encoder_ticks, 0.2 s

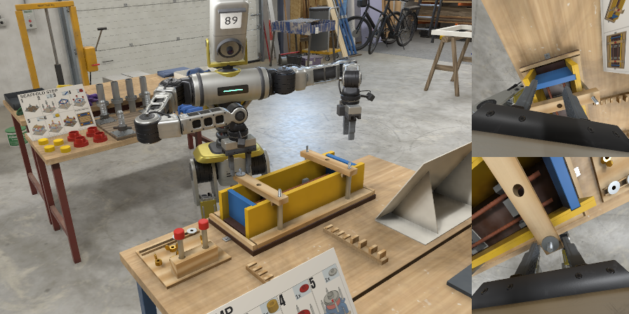R joints 82 25 -87 120 -97 92 89, 323 -38 972, 1 1 -100, 11 -99 -1, 48. L joints 85 102 -78 130 -85 95 109, 269 399 1031, 0 0 -100, 99 -16 0, 50. Torso joints 452. Base. Camera 1664 -359 1604, -90 21 -39, 24 97 -5
2981,2329,1054,3412,942,3099,3058,48,3016,3212,1161,3529,1086,3125,3289,50,452,0,0,2048

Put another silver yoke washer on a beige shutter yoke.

3007,2343,1085,3424,984,3122,3073,48,3016,3212,1161,3529,1086,3125,3290,50,452,0,0,2048
